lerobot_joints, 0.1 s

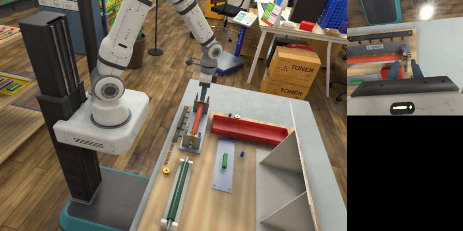R joints -33 19 123 0 38 34, 413 233 131, 0 1 -100, 2 100 1, 33. Torso joints 484. Base. Camera 439 -695 733, -13 77 -63, 97 23 7
{"j1.pos": -33.4, "j2.pos": 18.5, "j3.pos": 123.2, "j4.pos": 0.4, "j5.pos": 38.0, "j6.pos": 34.3, "grip.pos": 30, "t1.pos": 484.1, "forward.pos": 0.0, "left.pos": 0.0, "turn_left.pos": 0.0}

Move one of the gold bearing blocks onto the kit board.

{"j1.pos": -33.4, "j2.pos": 20.6, "j3.pos": 123.9, "j4.pos": 0.4, "j5.pos": 35.2, "j6.pos": 34.2, "grip.pos": 30, "t1.pos": 484.1, "forward.pos": 0.1, "left.pos": 0.0, "turn_left.pos": 0.0}
